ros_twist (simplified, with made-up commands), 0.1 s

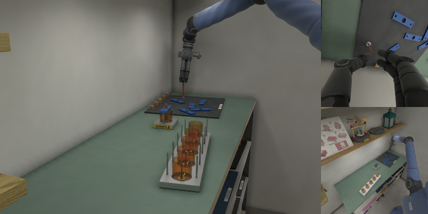R 118 -1182 121, 22 12 -97, 47 86 22, 13, tips 0 -19 177, 15 17 178, -15 17 178. Base. Camera 1081 323 415, -46 -85 -25, -88 47 0

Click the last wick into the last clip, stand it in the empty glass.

twist: {linear: {x: 0.012, y: -0.020, z: -0.040}, angular: {x: 0.00, y: 0.00, z: -0.06}}
gripper: {position: 0.013}
thumb: {thumb_x: 0.000, thumb_y: 0.000, thumb_z: 0.000}
index: {index_x: 0.000, index_y: 0.000, index_z: 0.000}
middle: {middle_x: 0.000, middle_y: 0.000, middle_z: 0.000}
cmd_vel: {linear: {x: 0.000, y: 0.000}, angular: {z: 0.00}}
